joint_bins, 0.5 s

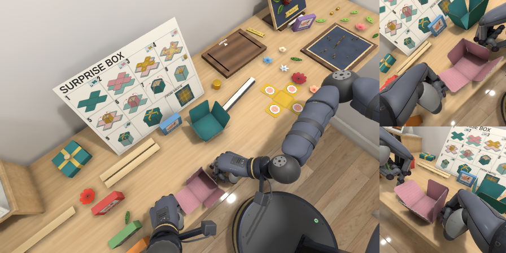R joints 59 30 -89 119 11 -69 106, 480 30 21, 15 42 -89, 99 -2 16, 0, tips 21 44 80, 18 48 125, 6 44 75, -10 40 66, -22 39 59. L joints 35 37 -30 108 54 -86 12, 515 180 44, -19 -4 -98, -86 49 14, 0, tips 21 -44 81, 18 -47 124, 6 -43 75, -10 -40 66, -23 -39 60. Torso joints 635. Base. Camera 462 134 653, 29 -30 -91, -80 -59 -6

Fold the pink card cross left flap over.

128 127 128 127 128 128 128 0 128 128 128 128 128 128 128 128 128 128 128 128 128 128 128 159 108 104 124 128 94 126 0 128 128 128 128 128 128 128 128 128 128 128 128 128 128 128 128 128 128 128
